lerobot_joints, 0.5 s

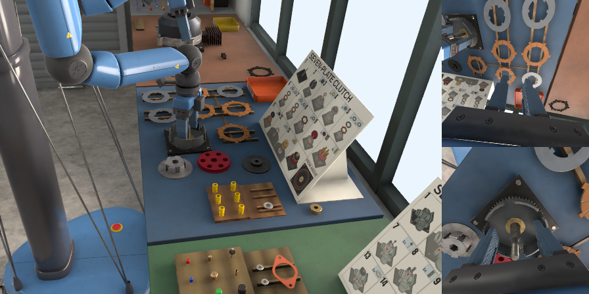R joints -33 -3 88 0 -85 59, 357 -38 43, 0 0 -100, 45 90 0, 66. L joints 12 -15 132 14 -106 -12, 369 222 234, 22 -19 -96, 11 98 -17, 28. Torso joints 832. Base. Camera 295 -1065 697, 13 81 -57, 99 -13 4
{"right_j1.pos": -32.6, "right_j2.pos": -3.2, "right_j3.pos": 88.1, "right_j4.pos": 0.1, "right_j5.pos": -85.1, "right_j6.pos": 59.1, "right_grip.pos": 70, "left_j1.pos": 11.7, "left_j2.pos": -14.6, "left_j3.pos": 131.8, "left_j4.pos": 14.1, "left_j5.pos": -106.0, "left_j6.pos": -11.5, "left_grip.pos": 30, "t1.pos": 831.9, "forward.pos": 0.0, "left.pos": 0.0, "turn_left.pos": 0.0}

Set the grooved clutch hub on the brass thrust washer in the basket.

{"right_j1.pos": -28.5, "right_j2.pos": -8.3, "right_j3.pos": 107.1, "right_j4.pos": 0.2, "right_j5.pos": -98.8, "right_j6.pos": 54.0, "right_grip.pos": 70, "left_j1.pos": 11.6, "left_j2.pos": -14.7, "left_j3.pos": 131.9, "left_j4.pos": 14.1, "left_j5.pos": -106.0, "left_j6.pos": -11.5, "left_grip.pos": 30, "t1.pos": 831.8, "forward.pos": -0.2, "left.pos": -0.1, "turn_left.pos": 0.0}
